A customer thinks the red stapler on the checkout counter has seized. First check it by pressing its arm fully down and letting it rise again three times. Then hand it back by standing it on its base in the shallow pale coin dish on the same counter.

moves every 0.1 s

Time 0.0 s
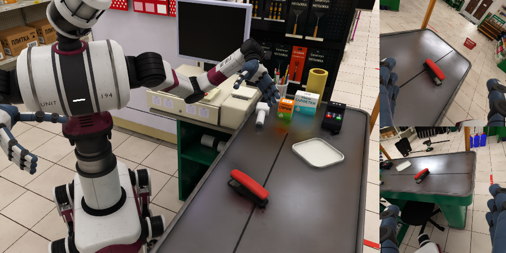C532 R418605405590544492483518403126t500425645i523574647m500574647r477574647e288573426 L561621497492532405408461495126t500576645i523426647m500426647r477426647e507653567

Lt500499500i500501500m500501500r500501500
L501501495502499500500t500491500i500509500m500509500r500509500
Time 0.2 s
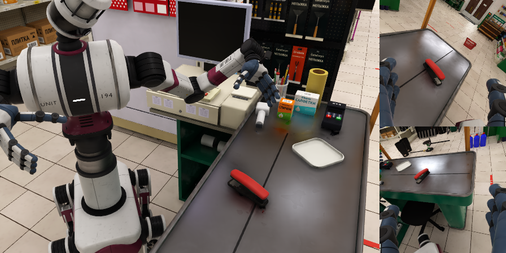C532 R418605405590544492483518403126t500425645i523574647m500574647r477574647e288573426 L561621497492532406408461494126t500575645i523427647m500427647r477427647e507653567

L502502488504497500500t500488500i500512500m500512500r500512500
L502503479507495499500t500489500i500511500m500511500r500511500
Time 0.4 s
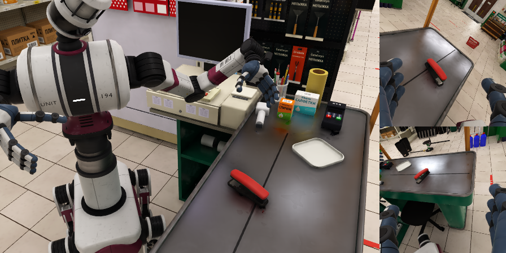C532 R418605405590544492483518403126t500425645i523574647m500574647r477574647e288573426 L562621494495535407408461491112t500566645i523436647m500436647r477436647e507652568

L501505471510493499500t500492500i500511500m500511500r500511500e507492502
L499508464512492499500t500493500i500511500m500511500r500511500e510489502
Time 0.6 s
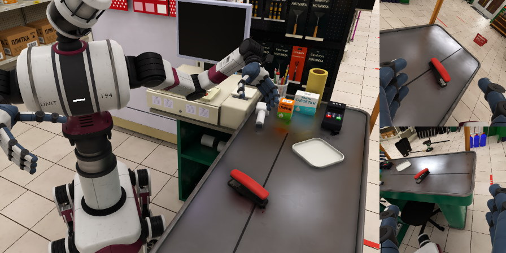C532 R418605405590544492483518403126t500425645i523574647m500574647r477574647e288573426 L562623487500543410409463483101t500562646i523443647m500443647r477443647e509650568

L497510458514490499500t500494500i500511500m500511500r500511500e514481504
L493512456516489498500t500494500i500511500m500511500r500511500e518476504
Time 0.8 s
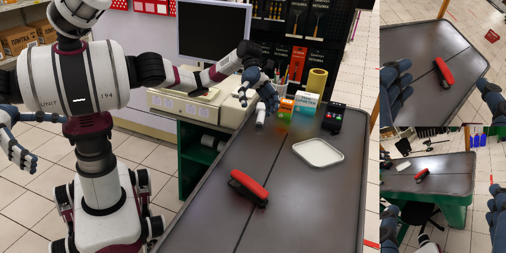C532 R418605405590544492483518403126t500425645i523574647m500574647r477574647e288573426 L561625478507553415410467472091t500558646i523449647m500449647r477449647e512647569

L489514456516489498500t500493499i500511500m500511500r500511500e523472501
L486516457516489498500t500492499i500504500m500504500r500504500e528470497
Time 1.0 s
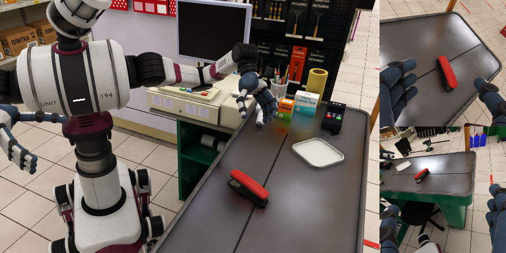C532 R418605405590544492483518403126t500425645i523574647m500574647r477574647e288573426 L559629469514562423412472462081t500554645i523456647m500456647r477456647e516641569

L483518458516489498500t500491500i500505500m500505500r500505500e534466491
L481519461516489499500t500490500i500504500m500504500r500504500e540465481
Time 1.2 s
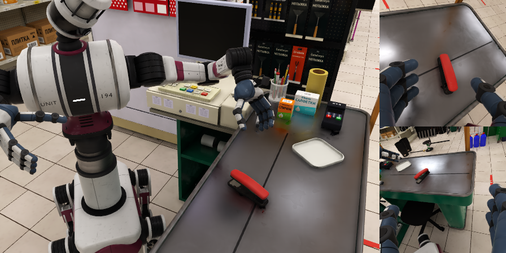C532 R418605405590544492482518403126t500425645i523574647m500574647r477574647e288573426 L555633460520571432415478452075t500550645i523457647m500457647r477457647e523634567

L480521463515489499500t500501500i500501500m500501500r500501500
L480522467514490498500t500493499i500505499m500505499r500505499
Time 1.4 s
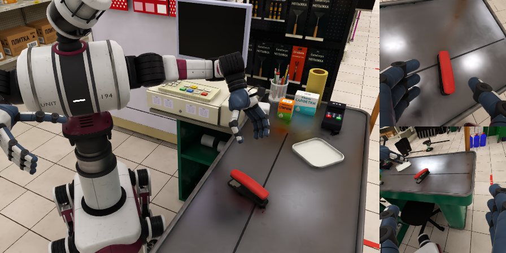C532 R418605405590544492482518403126t500425645i523574647m500574647r477574647e288573426 L551638453526577442419485443071t500548645i523459647m500459647r477459647e532626562

L481521471513491498500t500498500i500501500m500501500r500501500
L483519477512492499500t500496500
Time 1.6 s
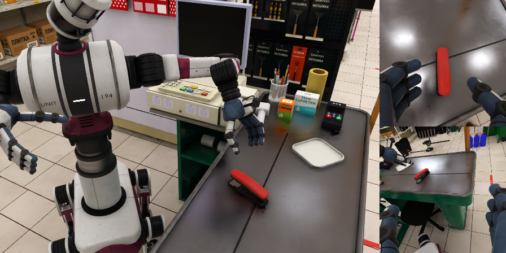C532 R418605405590544492482518403126t500425645i523574647m500574647r477574647e288573426 L547642448531582451423492437067t500545645i523461647m500461647r477461647e541619553

L486517481510493500500t500496500i500501500m500501500r500501500
L489515485508495500500t500487498i500507499m500507499r500507499
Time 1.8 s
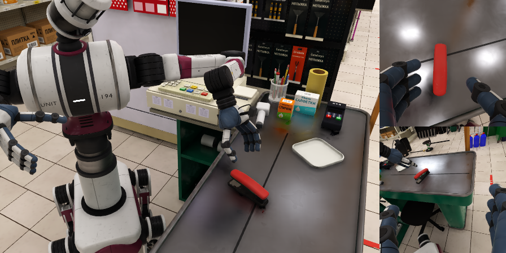C532 R418605405590544492482518403126t500425645i523574647m500574647r477574647e288573426 L544646444533585459426496433064t500543645i523461647m500461647r477461647e546613545

L491512489506496499500t500498500i500499500m500499500r500499500
L495507494504497499500i500498500m500498500r500498500
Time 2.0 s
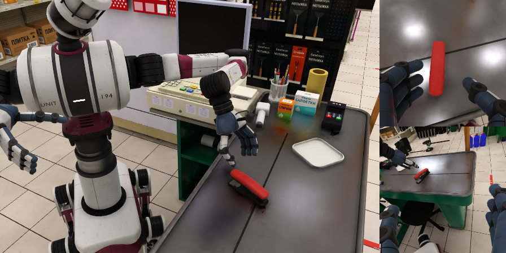C532 R418605405590544492482518403126t500425645i523574647m500574647r477574647e288573426 L542648442535586463428500431059t500539645i523462646m500462646r477462646e549610538

L498503498
Lt500502500
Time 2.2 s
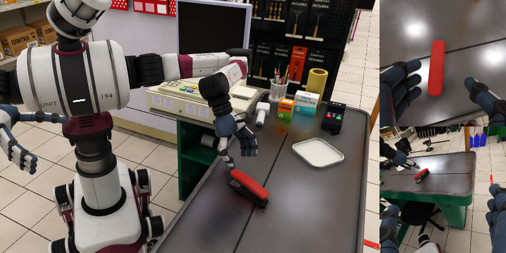C532 R418605405590544492483518403126t500425645i523574647m500574647r477574647e288573426 L542649442535586464428501431063t500541645i523461646m500461646r477461646e550609536

L500500500i500499500m500499500r500499500
hold
L497503497
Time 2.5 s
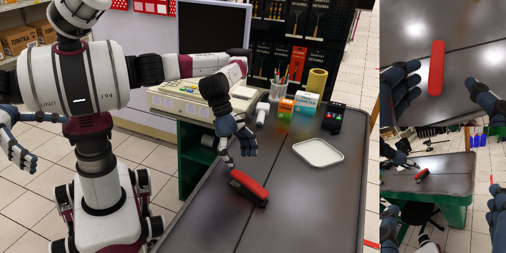C532 R418605405590544492483518403126t500425645i523574647m500574647r477574647e288573426 L542649442535586464428500431064t500542645i523460646m500460646r477460646e550609536

L494507493
L491513489
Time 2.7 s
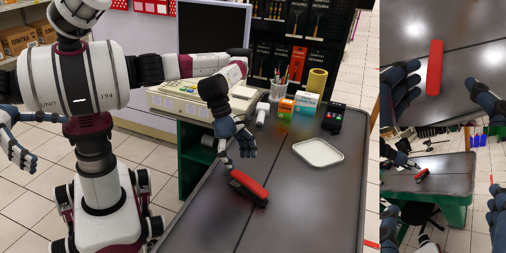C532 R418605405590544492483518403126t500425645i523574647m500574647r477574647e288573426 L541650441535586464428500431064t500542645i523460646m500460646r477460646e551608534

L490519488500501501500
L491521490
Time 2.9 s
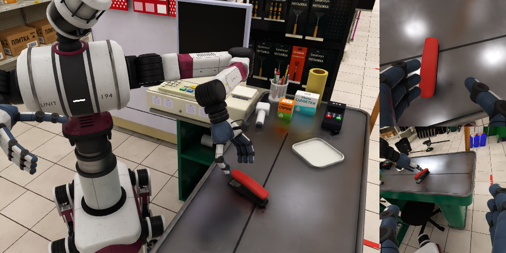C532 R418605405590544492483518403126t500425645i523574647m500574647r477574647e288573426 L539654438535587464428500431064t500542645i523460646m500460646r477460646e552606531

L494520494
L497518498
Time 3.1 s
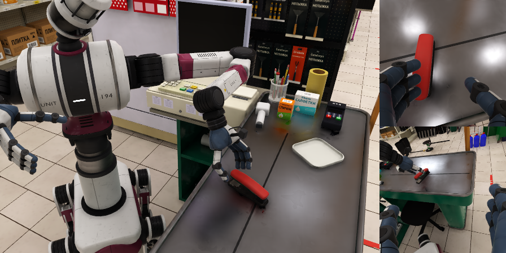C532 R418605405590544492483518403126t500425645i523574647m500574647r477574647e288573426 L537658436534587464428500431064t500542645i523460646m500460646r477460646e553606529

L499515500499500500500
L500514500
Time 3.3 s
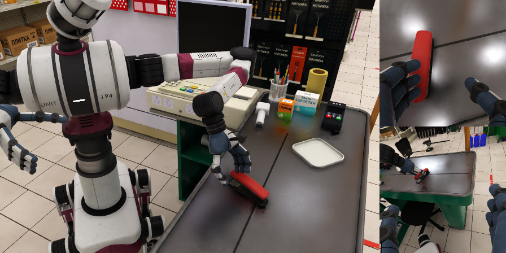C532 R418605405590544492483518403126t500425645i523574647m500574647r477574647e288573426 L537662436534587464428500431064t500542645i523460646m500460646r477460646e553606529

L500513500
L500511500
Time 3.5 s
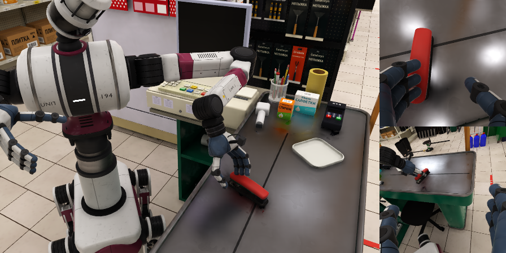C532 R417605405590544492483518403126t500425645i523574647m500574647r477574647e288573426 L537664436534586463428500431064t500542645i523460646m500460646r477460646e553606528

L500509499
L501507499
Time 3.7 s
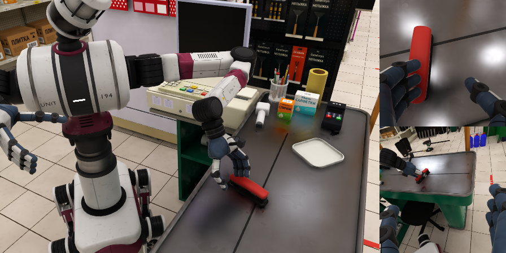C532 R417605405590544492483518403126t500425645i523574647m500574647r477574647e288573426 L537665436535586464428500431064t500542645i523460646m500460646r477460646e553606528

Lr500500501
L501504500
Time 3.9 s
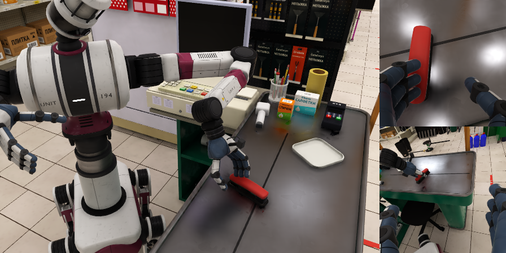C532 R417605406590543492483518403126t500425645i523574647m500574647r477574647e288573426 L537666436535586464428501431064t500542645i523460646m500460646r477460645e553606527

Lr500500502
hold
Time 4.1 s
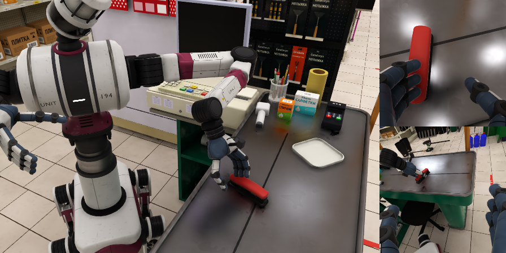C532 R417605405590544492483518403126t500425645i523574647m500574647r477574647e288573426 L537666436535586464428501431064t500542645i523460646m500460646r477460646e553606527

L501500500
L501493500r500500502
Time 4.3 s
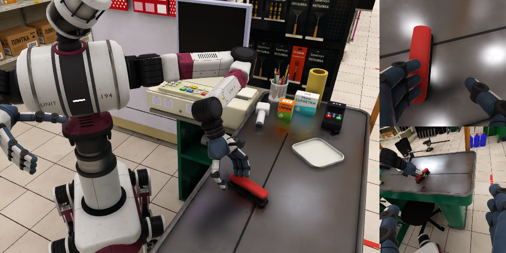C532 R417605405590544492483518403126t500425645i523574647m500574647r477574647e288573426 L537665436535587464428501431064t500542645i523460646m500460646r477460647e553606527

L501486499
L501483500r500499501
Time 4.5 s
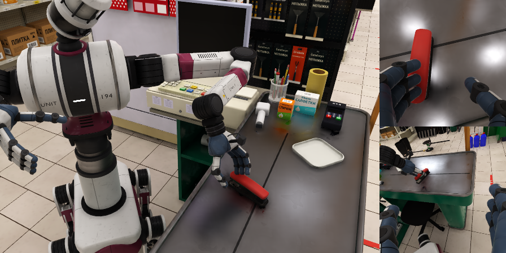C532 R418605405590544492483518403126t500425645i523574647m500574647r477574647e288573426 L537662436535587464428500431064t500542645i523460646m500460646r477460648e553606528

L500488500
L500495500
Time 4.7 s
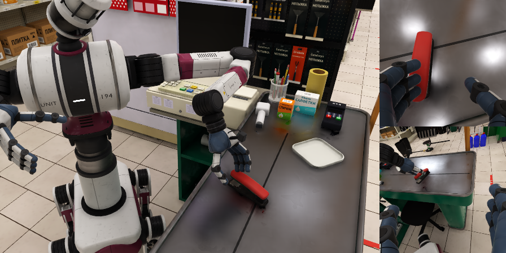C532 R418605405590544492483518403126t500425645i523574647m500574647r477574647e288573426 L537660436534586463428500431064t500542645i523460646m500460646r477460648e553606529

L500503500r500500499
L500511500
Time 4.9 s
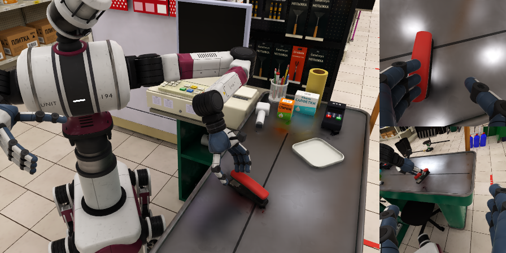C532 R418605405590544492483518403126t500425645i523574647m500574647r477574647e288573426 L537661436534586463428499431064t500542645i523460646m500460646r477460647e553606529

L500516500
L500517500
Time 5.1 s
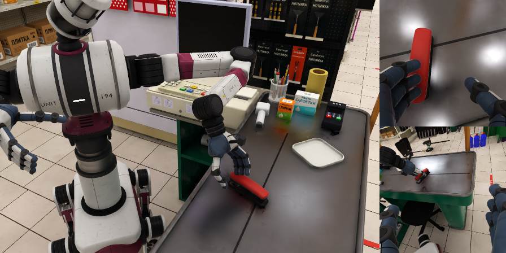C532 R417605405590544492483518403126t500425645i523574647m500574647r477574647e288573426 L537664436534586463428500431064t500542645i523460646m500460646r477460647e553606528

L500513499
hold
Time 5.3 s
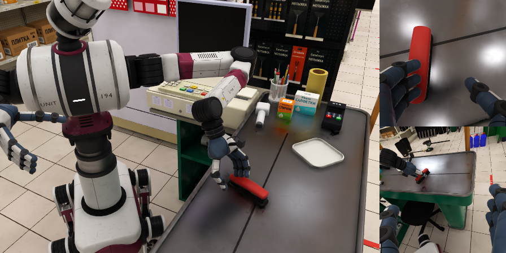C532 R417605406590543492483518403126t500425645i523574647m500574647r477574647e288573426 L537665436535586464428500431064t500542645i523460646m500460646r477460646e553606528

L501500500
L501493500
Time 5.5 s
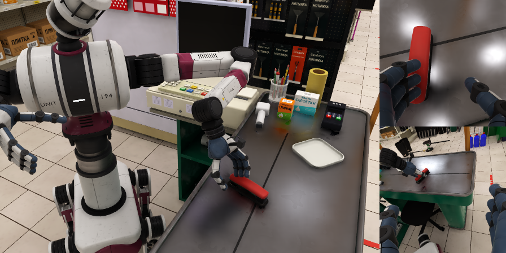C532 R418605405590544492483518403126t500425645i523574647m500574647r477574647e288573426 L537665436535587464428500431064t500542645i523460646m500460646r477460646e553606528

L501487500
L500484500
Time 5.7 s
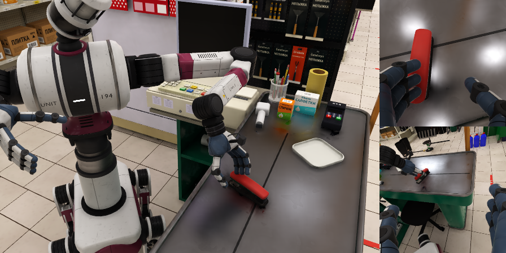C532 R418605405590544492483518403126t500425645i523574647m500574647r477574647e288573426 L537662436535586464428500431064t500542645i523460646m500460646r477460646e553606528

L500487500
hold
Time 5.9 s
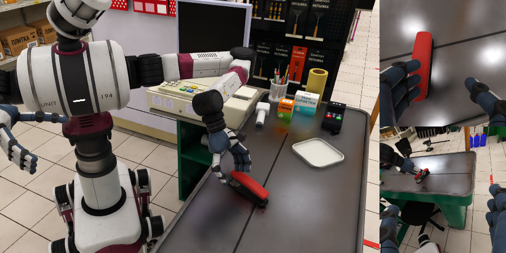C532 R418605405590544492483518403126t500425645i523574647m500574647r477574647e288573426 L537659436534586463428500431064t500542645i523460646m500460646r477460647e553606529

L500503500
L500512500
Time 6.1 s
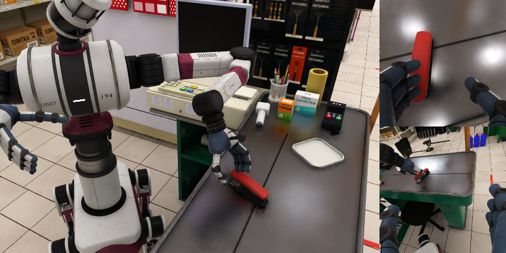C532 R418605405590544492483518403126t500425645i523574647m500574647r477574647e288573426 L537661436534586463428499431064t500542645i523460646m500460646r477460647e553606529

L500517500
L500517500
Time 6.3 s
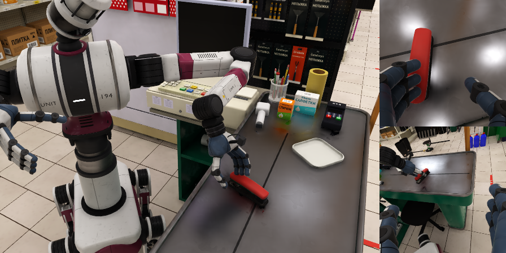C532 R417605405590544492483518403126t500425645i523574647m500574647r477574647e288573426 L537664436534586463428500431064t500542645i523460646m500460646r477460646e553606528

L500512500
hold
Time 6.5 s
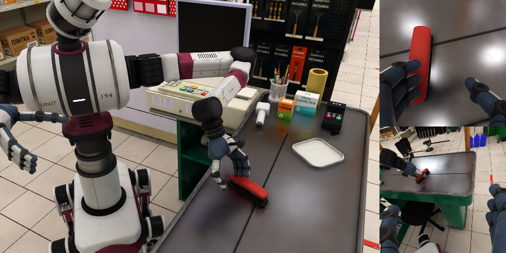C532 R417605406590544492483518403126t500425645i523574647m500574647r477574647e288573426 L537665436535586463428500431064t500542645i523460646m500460646r477460646e553606528

L501501500
L501496500
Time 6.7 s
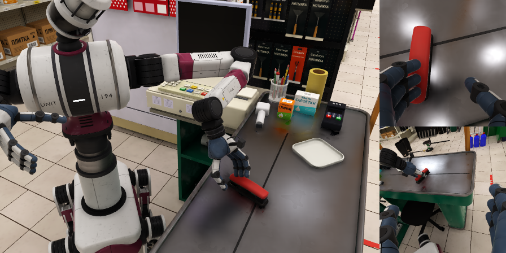C532 R418605405590544492483518403126t500425645i523574647m500574647r477574647e288573426 L537665436535587464428500431064t500542645i523460646m500460646r477461646e553606528

L501489500
L500485500
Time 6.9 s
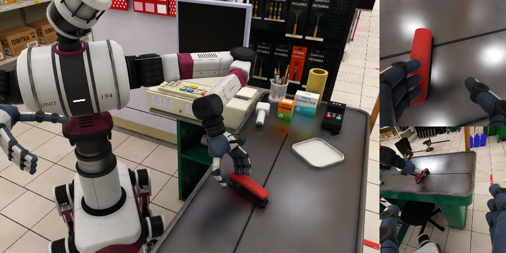C532 R418605405590544492483518403126t500425645i523574647m500574647r477574647e288573426 L537662436535586464428500431064t500542645i523460646m500460646r477460646e553606528

L503485500
L509487500499500499500
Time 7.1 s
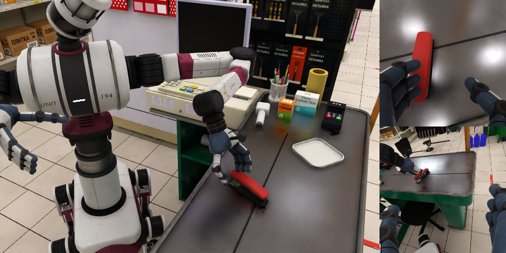C532 R418605405590544492483518403126t500425645i523574647m500574647r477574647e288573426 L538659436535586463428500431064t500542645i523460646m500460646r477460647e553606529

L517492500498500498500
L523497500497500498500
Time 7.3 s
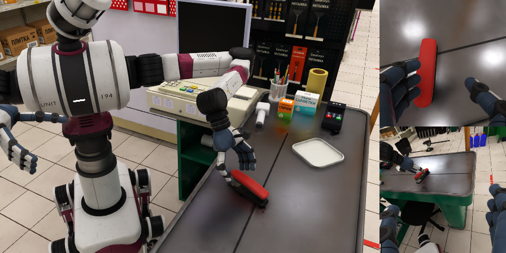C532 R418605405590544492483518403126t500425645i523574647m500574647r477574647e288573426 L542658436536585462427500431064t500542645i523460646m500460646r477460647e552607531

L525502500497500498500
L522507500498500498500
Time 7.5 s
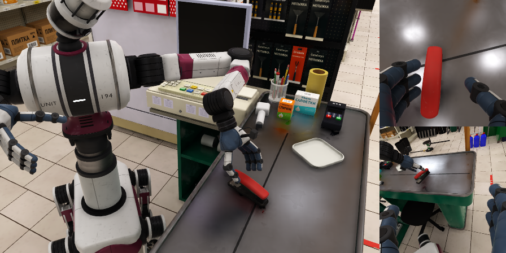C532 R418605405590544492483518403126t500425645i523574647m500574647r477574647e288573426 L547659436537584460427499431064t500542645i523460646m500460646r477460647e551608534

L517511500498500498500
L510513500498500498500
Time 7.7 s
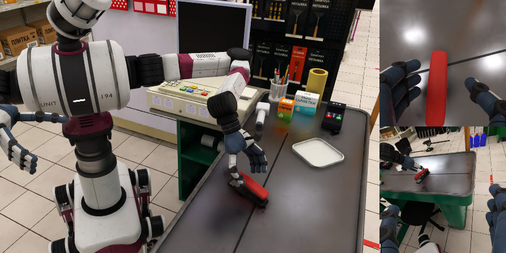C532 R418605405590544492483518403126t500425645i523574647m500574647r477574647e288573426 L550661436538583459427499431064t500542645i523460646m500460646r477460647e550609536

L505510501
hold
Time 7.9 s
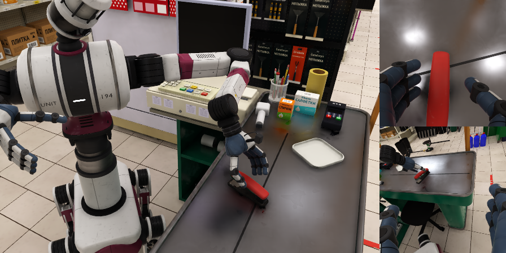C532 R418605405590544492483518403126t500425645i523574647m500574647r477574647e288573426 L551663436538582458427499431064t500542645i523460646m500460646r477460647e550610537

hold
L499501500
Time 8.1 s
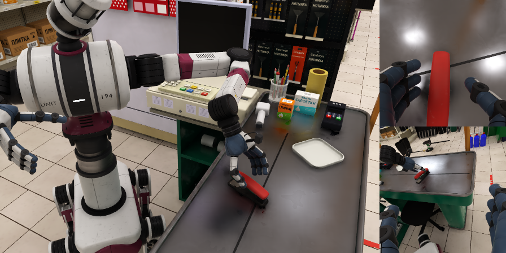C532 R418605405590544492483518403126t500425645i523574647m500574647r477574647e288573426 L551663436538582458427499431064t500542645i523460646m500460646r477460647e550610537

L500506500
L501512500500500499500t500496500i500504500m500504500r500504500
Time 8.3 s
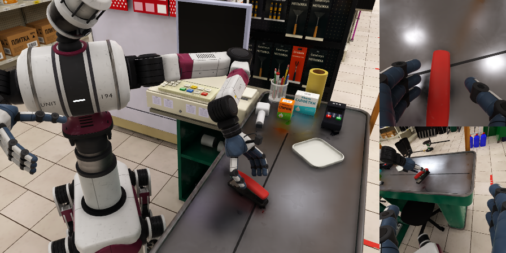C532 R418605405590544492483518403126t500425645i523574647m500574647r477574647e288573426 L551665436539582459427499431064t500542645i523460646m500460646r477460647e550610537

L501515500500499499500t500488500i500512500m500512500r500512500
L500516501t500488500i500512500m500512500r500512500
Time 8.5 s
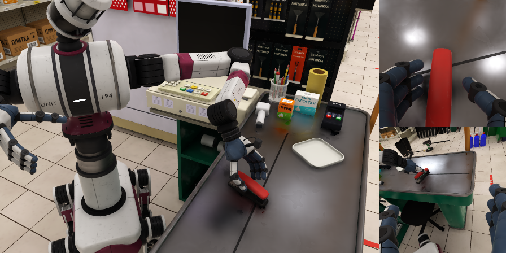C532 R418605405590544492483518403126t500425645i523574647m500574647r477574647e288573426 L551668436540582459428500431051t500536645i523467647m500467647r477467647e550609536

L500513501t500488500i500512500m500512500r500512500
L500510500t500488500i500512500m500512500r500512500
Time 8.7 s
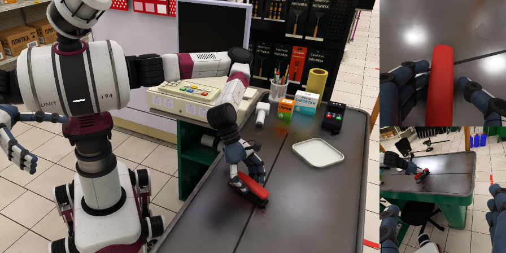C532 R418605405590544492483518403126t500425645i523574647m500574647r477574647e288573426 L551671436540582459428500430038t500529645i523474647m500473647r477473647e550609536

L500505500i500507500m500507500r500507500
Lt500497498i500500499m500501499r500500499
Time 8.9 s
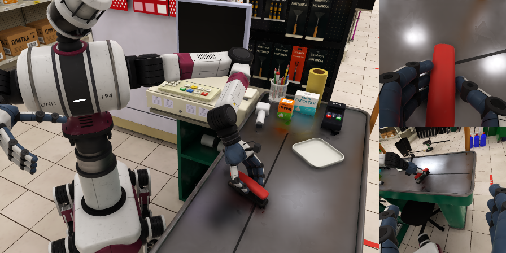C532 R418605405590544492483518403126t500425645i523574647m500574647r477574647e288573426 L552671436540582459428500431032t500525645i523478647m500475647r477478647e550609535

Lt500492496i500501498m500504498r500501498
Lt500484493i500506497m500509496r500505497
